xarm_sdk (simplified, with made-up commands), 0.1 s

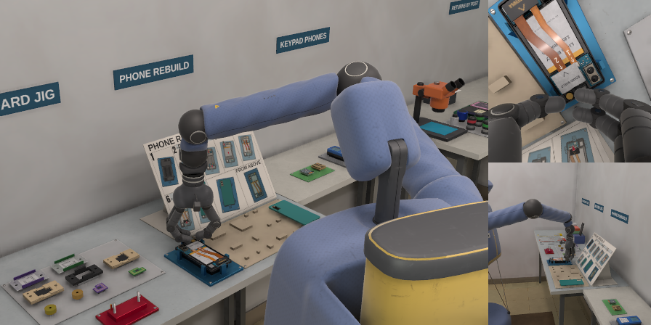R 783 115 31, 1 3 -100, 23 97 3, 11, tips 0 -18 159, 15 16 161, -15 15 160. Base. Camera -699 555 935, 85 -34 -40, -37 -93 1
arm.set_servo_cartesian([782.8, 114.9, 30.8, 178.3, 0.1, 166.8])
arm.set_gripper_position(61)
arm.move_thumb(0.0, -17.7, 158.6)
arm.move_index(15.2, 16.2, 160.7)
arm.move_middle(-15.2, 15.3, 159.8)
base.move(0.0, 0.0, 0.0)

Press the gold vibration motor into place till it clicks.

arm.set_servo_cartesian([783.8, 114.1, 36.5, 178.3, 0.1, 169.3])
arm.set_gripper_position(86)
arm.move_thumb(0.0, -20.7, 158.6)
arm.move_index(15.2, 18.2, 160.7)
arm.move_middle(-15.2, 17.2, 159.8)
base.move(0.0, -0.1, 0.0)
